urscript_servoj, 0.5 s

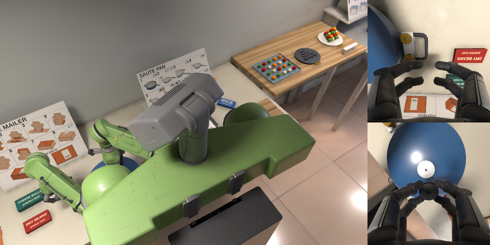R joints -44 10 75 18 133 130 -159, 441 161 982, 0 0 -100, 92 -39 0, 21, tips 18 -18 146, 18 19 146, -18 18 146, -18 -18 146. L joints 30 -8 59 64 121 148 5, 456 412 941, 5 0 -100, -7 100 0, 21, tips 18 19 130, 18 -18 130, -18 -17 130, -18 18 130. Torso joints 757. Base. Camera -276 174 2041, 58 -28 -77, -47 -88 -3
servoj([-0.7745, 0.1796, 1.3071, 0.3142, 2.3269, 2.2628, -2.7828]) # right
rq_move(213) # right
set_thumb([0.018, -0.018, 0.146]) # right
set_index([0.018, 0.019, 0.146]) # right
set_middle([-0.018, 0.018, 0.146]) # right
set_ring([-0.018, -0.018, 0.146]) # right
servoj([0.5209, -0.1446, 1.0296, 1.1208, 2.1159, 2.5785, 0.0820]) # left
rq_move(213) # left
set_thumb([0.018, 0.019, 0.130]) # left
set_index([0.018, -0.018, 0.130]) # left
set_middle([-0.018, -0.017, 0.130]) # left
set_ring([-0.018, 0.018, 0.130]) # left
set_torso([0.757])
set_base([0.000, 0.000, 0.0000])

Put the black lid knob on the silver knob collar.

servoj([-0.7759, 0.1806, 1.3066, 0.3140, 2.3264, 2.2634, -2.7818]) # right
rq_move(243) # right
set_thumb([0.018, -0.011, 0.144]) # right
set_index([0.019, 0.007, 0.142]) # right
set_middle([-0.017, 0.009, 0.143]) # right
set_ring([-0.017, -0.006, 0.142]) # right
servoj([0.5225, -0.1448, 1.0297, 1.1209, 2.1166, 2.5781, 0.0810]) # left
set_middle([-0.018, -0.018, 0.130]) # left
set_base([-0.012, 0.013, 0.0001])
